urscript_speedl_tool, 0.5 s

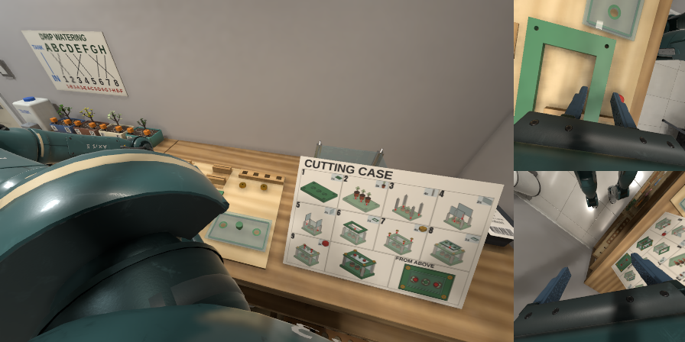R 315 157 -4, 0 100 0, -61 0 80, 110. L -267 479 419, 28 95 -16, -23 -9 -97, 43. Base. Head 53 38. Camera 541, 0 62 78, 100 0 0

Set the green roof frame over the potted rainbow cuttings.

speedl(in_tool([0.000, 0.000, 0.000, 0.00, 0.00, 0.00]), a=5) # right
rq_move(0) # right
speedl(in_tool([-0.018, -0.006, 0.056, 0.00, 0.00, 0.00]), a=5) # left
rq_move(155) # left
set_base([0.000, 0.000, 0.000])
set_head([0.00, 0.00])
